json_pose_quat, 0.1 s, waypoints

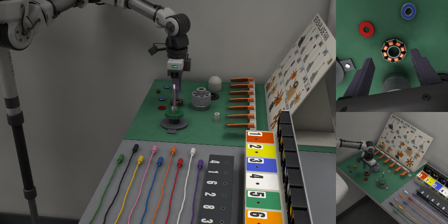R 709 169 871, -1 0 -100, -1 100 0, 57. Base. Camera 909 -1206 1437, -15 90 -42, 99 16 -1
{"arm": {"position": [0.709, 0.169, 0.871], "rotation": [0.007, 0.003, -1.000, -0.002], "gripper": 0.057}, "base": [0.000, 0.000, 0.000]}

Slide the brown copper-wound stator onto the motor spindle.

{"arm": {"position": [0.709, 0.173, 0.842], "rotation": [0.001, 0.000, -1.000, -0.003]}, "base": [-0.001, -0.001, 0.000]}
